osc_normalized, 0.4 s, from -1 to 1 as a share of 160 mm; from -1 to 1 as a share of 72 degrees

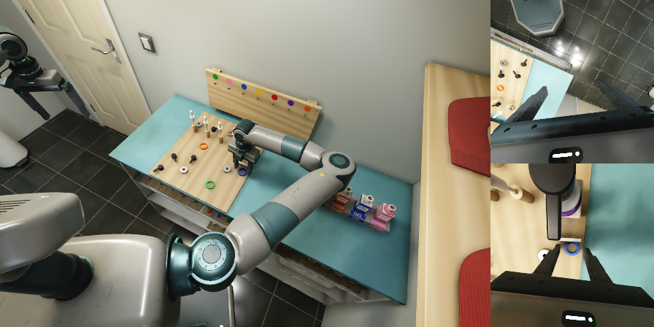R 520 -360 41, 0 0 -100, -61 -79 0, 60. L 640 289 307, 0 0 -100, 0 100 0, 128. Base. Camera -26 -279 894, 56 -9 -82, -11 -99 4

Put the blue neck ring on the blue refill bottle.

[0.000, 0.004, -0.069, 0.000, 0.000, 0.000, 0.07, 0.000, 0.000, 0.000, 0.000, 0.000, 0.000, -1.00, 0.000, 0.000, 0.000]
